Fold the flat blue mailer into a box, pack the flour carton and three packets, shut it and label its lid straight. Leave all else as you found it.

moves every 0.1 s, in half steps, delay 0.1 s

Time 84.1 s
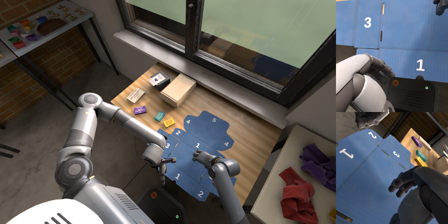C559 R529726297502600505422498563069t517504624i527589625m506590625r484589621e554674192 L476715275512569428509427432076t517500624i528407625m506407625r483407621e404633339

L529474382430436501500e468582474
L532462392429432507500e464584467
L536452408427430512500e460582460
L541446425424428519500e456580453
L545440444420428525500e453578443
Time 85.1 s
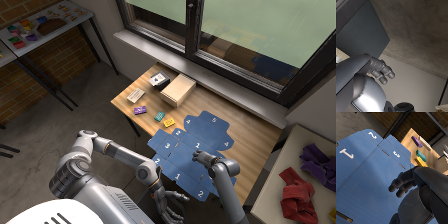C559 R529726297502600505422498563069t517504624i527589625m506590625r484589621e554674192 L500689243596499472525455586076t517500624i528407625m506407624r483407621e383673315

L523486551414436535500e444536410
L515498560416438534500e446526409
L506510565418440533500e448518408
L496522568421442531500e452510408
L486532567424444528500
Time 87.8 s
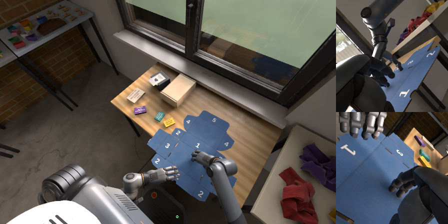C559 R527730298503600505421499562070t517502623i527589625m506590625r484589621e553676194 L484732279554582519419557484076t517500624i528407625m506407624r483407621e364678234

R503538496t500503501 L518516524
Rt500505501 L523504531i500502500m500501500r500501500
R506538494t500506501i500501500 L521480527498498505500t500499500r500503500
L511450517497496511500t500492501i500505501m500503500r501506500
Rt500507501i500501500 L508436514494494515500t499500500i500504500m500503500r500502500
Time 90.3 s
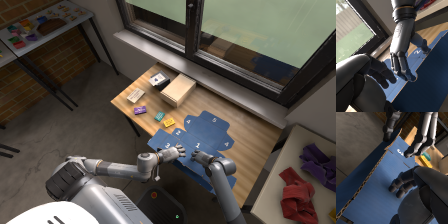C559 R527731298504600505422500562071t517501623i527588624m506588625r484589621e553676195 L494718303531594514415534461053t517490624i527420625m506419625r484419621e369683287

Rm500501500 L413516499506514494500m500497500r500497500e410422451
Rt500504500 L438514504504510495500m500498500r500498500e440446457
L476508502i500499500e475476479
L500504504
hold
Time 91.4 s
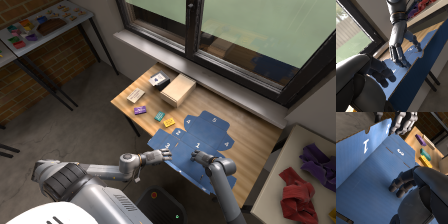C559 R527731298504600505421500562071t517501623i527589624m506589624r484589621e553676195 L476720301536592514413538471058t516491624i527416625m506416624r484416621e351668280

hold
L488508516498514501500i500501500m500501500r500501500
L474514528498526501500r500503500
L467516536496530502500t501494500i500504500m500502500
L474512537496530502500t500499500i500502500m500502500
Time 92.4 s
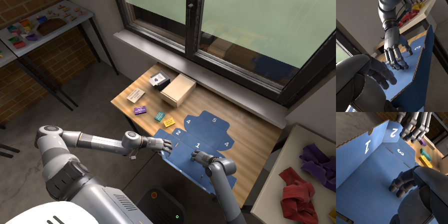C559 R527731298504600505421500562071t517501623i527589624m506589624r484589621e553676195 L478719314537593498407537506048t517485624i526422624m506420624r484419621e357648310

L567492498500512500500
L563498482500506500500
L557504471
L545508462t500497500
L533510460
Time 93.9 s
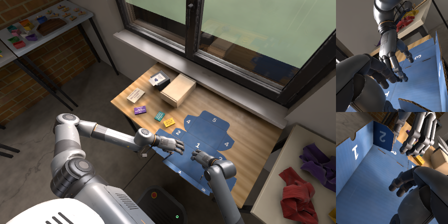C559 R526727297502600504433499575073t517502623i528592625m506592624r483592621e552676191 L492716313537593495408538513051t517486623i527419625m506419624r484419621e372648323

R483500493499552503500e456536465 L459492568497504490500
R484502495498552501500e448542471 L481494574495508478500m500499500
R485502492498552501500e444540476 L494494576494510472500e497540486
R483500493498552501500e439538481 L495494578494512472500
R483502493496552502500e436538487 L495496575494512472500
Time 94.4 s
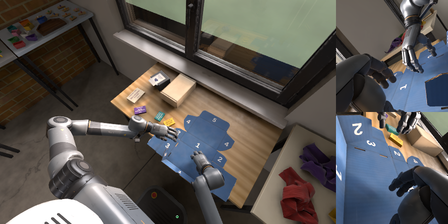C559 R522726295501600502477498597074t517502623i528592625m506592624r483592621e541685182 L485713331551585488417552517053t517488623i527418625m506418624r484418621e366646319

R485502492496550502500 L502498574495510473500
R485502492498550501500 L511506571497506481500
R485504494498548501500 L521516568499504489500
R491516496497530499500 L532524563
R497526499 L535524556
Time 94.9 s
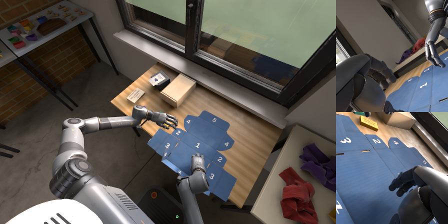C559 R518727293499600500523500597074t517502623i528592625m506592624r483592621e523694180 L488714351564574481429567521053t517488623i527418625m506418624r484418621e376656322

R500524500500502500500 L524516535
R499518498502500499500
R497512495511500492500
R495514491521500484500
R494516489526500481500
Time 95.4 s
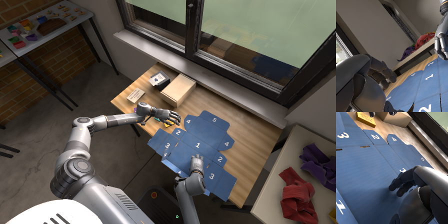C559 R518730293504600506525493597074t517501623i528592625m506591624r483592621e520695178 L491717357564574481429567521053t517488623i527418625m506418624r484418621e384659325

R493518488526498481500m500501501
R495518491516498487500
hold
hold
hold
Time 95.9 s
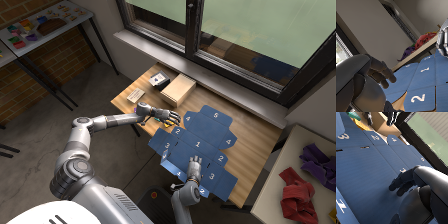C559 R517730292516596521523475594073t516503623i528592625m506593624r483592621e513694169 L491717357564574482429567521053t517488623i527418625m506418624r484418621e384659325

Rt501498501
Rt502498501
L498502501
Rt502497500
Rt501500500i500499500m500499500
Rt501504500i500497500m500498500 L501500502
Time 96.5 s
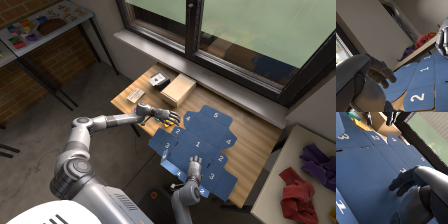C559 R517730292516596521523475594073t516503624i528592625m506592624r483592621e513694169 L491717357564574482429567521053t517488623i527418625m506418624r484418621e384659325

Rt501509500i500494500m500497500
Rt501508500 L503506501
Rt501506500i500498500 L512532501
Rt501504500i500501500m500497500 L521556500500502500500
R503518501t501502500i500503500 L527550495
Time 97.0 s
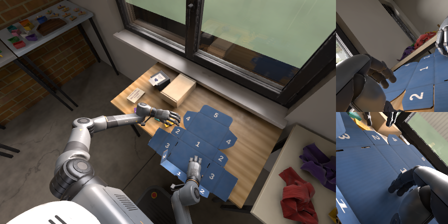C559 R517730292516596521523476594069t515504624i527586625m506593624r483592621e513694169 L492719356564574482429567521053t517488623i527418625m506418624r484418621e385661325

Rt501501500m500498501 L527528490
Ri500503500m500499501 L526510486
R504518500497500504500t501501500 L527502483
R511518503486500512500 L525498487
R515520508474500519500t502500501 L518496495499498503500
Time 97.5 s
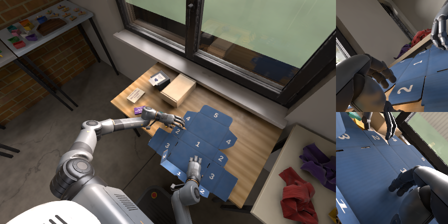C559 R517730292515597521523476594071t515503623i528590625m506592624r483592621e513694170 L498726353564574481429567522053t517488623i527418625m506418624r484418621e392666324

R518522508467500523500 L512496498500496509500
R515526506468500522500i500501500 L510500497503494514500
R510526501480500513500t500501500 L510502497505492518500
R507524496m500502501 L512500496505490518500
R505524493495502503500t500499500i500502500 L522484490505486522500
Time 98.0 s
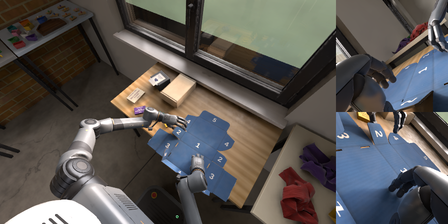C559 R518730294499600500524500597071t517502624i527590625m506589623r483592621e521695181 L501726352558580485422560519054t517489623i527418625m506418624r484418621e390663325

R506524494t500499500i500502500m500504502 L534470484504484525500
Ri500502500 L534472484504490520500
Rm500504502 L520488491t500498500
Rm500505502 L506500499499500503500t500498501
hold
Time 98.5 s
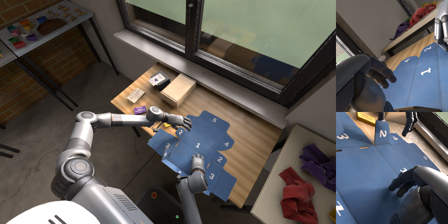C559 R518731294498600501525500597072t517502624i528592625m506590623r483592621e521695180 L507721349545589494412545514055t517490623i527418625m506418624r484418621e390654330

Rm500506503 Lt501498500
R503502501500500500500t500499499m500507503 Lt501498500
Lt501498500
Rm500506502 Lt501498500
Rm500504500
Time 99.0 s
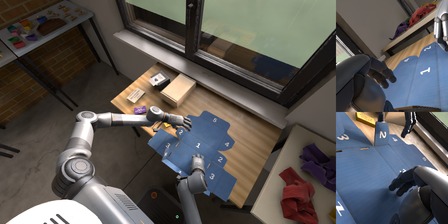C559 R519730294499600502525498597075t517501623i528592625m506593626r483592621e521695180 L507721349544589493412545514054t517488624i527418625m506418624r484418621e390654330

Rt500500501
Rm500503500
R504514498493500504500m500502500 L511496494500500504500
R503524494488500504500t500501500 L524488485501498511500
R504526491488500504500m500502500 L535488476502500508500
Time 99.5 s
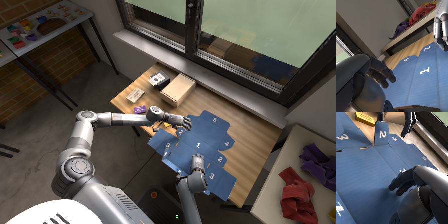C559 R519730294499600501525499597076t517501624i528592625m506594625r483592621e521695180 L507721348543590493411544514053t517488624i527418625m506418624r484418621e391654330

Rm500501501 L543496470500504504500
R503526494m500499501 L545508469498506501500
Rm500498502 L541518471500508500500t501499499
Rm500498502 L532524476501510497500
Rm500497503 L526526481499512494500
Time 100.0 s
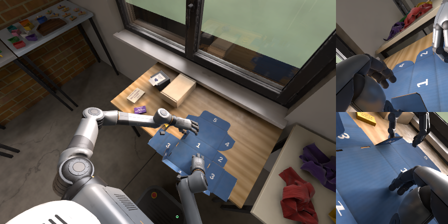C559 R519730294499600500525500597075t517502624i528592625m506595623r483592621e521695181 L517721341540591492410541517053t517488624i527418625m506418624r484418621e399652333

L517526486496512493500
Ri500499500m500496503 L512526489497510495500
Rm500496503 L509518495498506496500
Rm500495503 L504508500t500500501
L494492506502504508500
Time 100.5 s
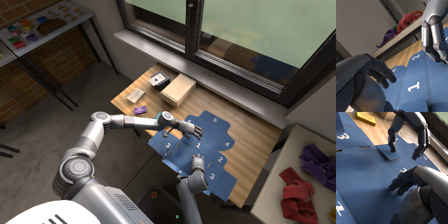C559 R519730294499600501525500597075t517502624i528592625m506595624r483592621e521695181 L522726337543589487414545525053t517487623i527418625m506418624r484418621e404659331

Rm500495502 L486476512506510519500t500501501
Rm500494502 L481474519508512523500
L479486520509512520500t500501500
Rm500494502 L479494516507512517500
L481494515505512518500t500499500i500501500m500501500r500501500
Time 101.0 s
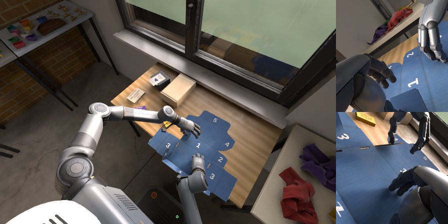C559 R519730294499600501525499597074t517502624i528591625m506594625r483592621e521695181 L517722339529595489411531534053t517488624i527418625m506418624r484418621e407646336

Rm500493502 L484496516502512521500t500495500i500505500m500505500r500505500
Rt500498500i500502500m500495502r500502500 L484498518497512524500
R502514492t500492500i501508500m500501502r499507500 L486502517493512524500i500505500m500505500r500505500
R502496492t500489499i501511500m500506502r499509500 L486502517491510525500t500496500i500505500m500505500r500505500
R504486498490488503500m500507502r499508500 L486502517492510527500t499496500i500505500m500505500r500505500
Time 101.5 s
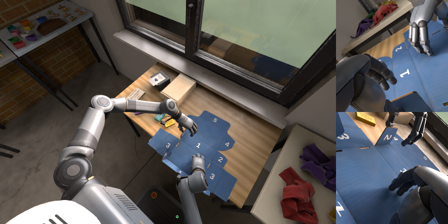C559 R519730293499600500525500597079t517499624i528595625m506595625r483595621e521695181 L511721343509599487411514544044t517484624i526423625m506423624r485423621e414637339

R505480504496470502500m500507500 L484500516494512526500t499496500i500505500m500505500r500505500
R503484505500456500500m500504499 L488500511496508518500t500496500i500505500m500505500r500505500
R501492506502450499500m500501498 L495500503498502508500t500495500i500505500m500505500r500505500
R500496509504448498500 Lt500495500i500505500m500505500r500505500
R503498510504448500500 Lt500495500i500505500m500505500r500506500
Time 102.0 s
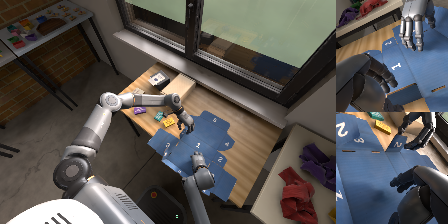C559 R519727294500600497496503600096t517491623i529603625m506603626r482602621e532691183 L507721346490598482413501550031t517478624i526431625m506431624r485430621e423634339

R502498508504448500500 Lt500495500i500505500m500505500r500505500
R502498508504450500500 Lt500495500i500505500m500505500r500506500
R502500508504450498500 Lt500494500i500505500m500505500r500506500
R502500508504448498500 Lt500494500i500505500m500505500r501506500
R502500508504448498500 Lt500494500i500505500m500505500r501506500
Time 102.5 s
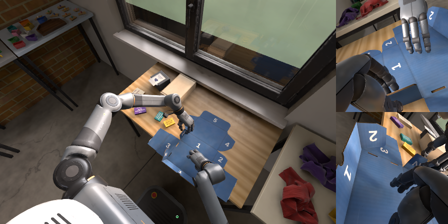C559 R520726296502600500449501586095t517491623i529603625m506602625r482602621e545683188 L507721346490598482413501550016t517471624i525438625m506439625r486439621e423634339

R502498508504450500500 Lt500494500i499505500m500505500r501506500
R503508505504464500500 Lt500494500i499505500m500505500r501506500
R501522502502484499500 Lt500494500i499506500m500505500
R499528498 Lt500497499i500502499m500501499r500504499
R499522498 Lt502485494i499507496m500504497
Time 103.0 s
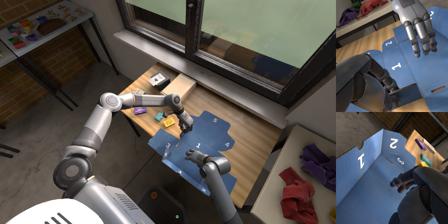C559 R520729298503600504421500562095t517491623i529603625m506603625r482602621e551678195 L507721346490598482413501550001t517463624i524446625m506445625r487448621e423634339

R500520500 Lt504474488i499512494m500507496
R500522500 Lt504469485i499515493m500510495
R502530499 Lt504472486i499516493m500511495
R502538499t501502501m500502501 Lt505472486m500512494r500501500
R503540496
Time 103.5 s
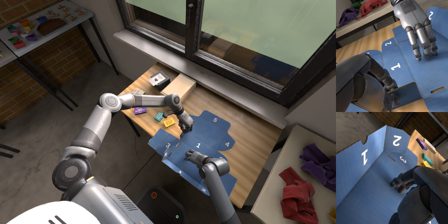C559 R519731298502600506421498562096t516489622i529603625m506601624r482602621e550678195 L507721346491598482413501550000t516460623i524447624m506444625r487450621e423634339

R506540494t501505501 Li499517492
Rt501505502m500505502
Rt501506502m500506502
Rt501507502m500506502
Rt501507502m500507502
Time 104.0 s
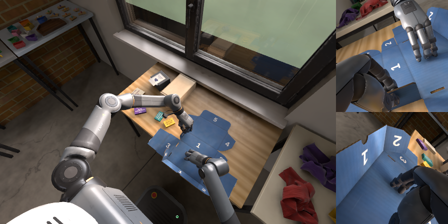C559 R519731299503600507421498562096t517488622i529603625m506600624r482602621e550679195 L507721345491598482413501550000t516460623i524447624m506445625r487451621e423634338

Rt501507502i500499500
Rt501506502i500498501m500504502 L504504507
Rt500507502i500496501m500501501
Ri500497501
Rt500506502
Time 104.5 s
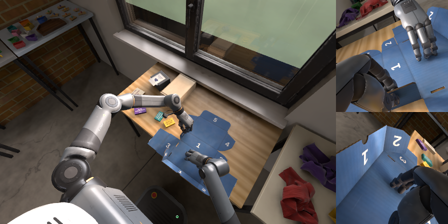C559 R519731299502600507421498562096t516489622i529601625m506600624r482602621e550679195 L507721346491598482413501550000t516460623i524447624m506445625r487451621e423634338

Rt501505501i500499500
Rt501504501i501500500 L502500504502500499500t505476489i499513494m500510495
L498496496506500494500t505481492i499510495m500508496
Rt500503501 L493490488512500489500t504485495i499508497m500507497
L486486478517500486500t503488496i499507498
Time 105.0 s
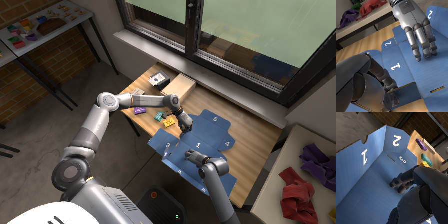C559 R519731299502600507421497562096t516488622i529601625m506600623r482602621e550679195 L507720345494599486413502550000t517460623i524447624m506444625r487451621e421633339

Ri500501500m500503501 L477486469522500481500t503490496i500506498m500506497
L473490462524500478500t503490497m500507497
L470494457526502477500t504491497i500505498m500506497
L468502454524502478500i500504498r500499501
L466512455524502480500t503491497m500505498
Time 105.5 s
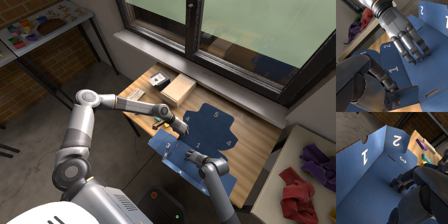C559 R519732299502600506421498562096t516488622i529601625m506600623r482602621e550679195 L501716337514599510414507551000t517462624i524447624m506445624r487452620e403627339

L467522456524502480500t502491497i500503499r500497502
L468530458522502481500
L470536462520502482500r500495503
L476540468516502484500t500491497m500503499r500496502
L481542478512500489500
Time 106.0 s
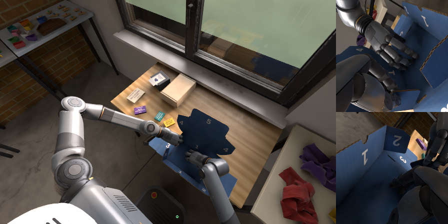C559 R519732299502600507421498562096t516489622i529601625m506600623r482602621e550679195 L494717328534588533417512555000t518461623i524446625m506445625r488456618e387631334

L487538489506500494500t500492497
L495530498502500499500
hold
hold
L500522504
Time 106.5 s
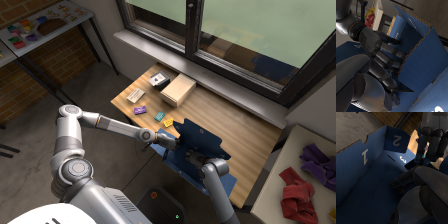C559 R519732299502600507421498562096t516489622i529601625m506600623r482602621e550679195 L492720325540583539418513555000t517460623i524446625m506444625r488457617e380639330

R505534497t501502502 L498528501
R505512497t501501501i500502500m500503502r500501500 L498530501
R505484493494502501500t501504502i500498500m500494502r500498500 L500528504
R507460471496506505500t501509501i499492500m500487501r501492500
R515442448500514509500t500512501i499488500m500488500r501489500 L499520507496500505500
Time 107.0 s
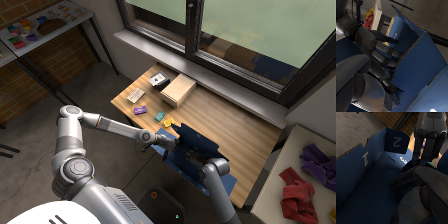C559 R520729297502600504422499563091t517492623i528600625m506599625r483602621e551678194 L492722324540583539418513555000t517460623i524445625m506444625r488460615e379641329

R529456441503528519500t500512500i499489500m500489500r501489500e496484409
R546474446505544529500t500509500i499489500m500488500r501489500
R553484451505550534500t500510500i499489500m500488500r501489500
R554486453505552534500t500510500i499489500m500488500r501489500
R557488453504552532500t500509500i499489500m500494500r501488500
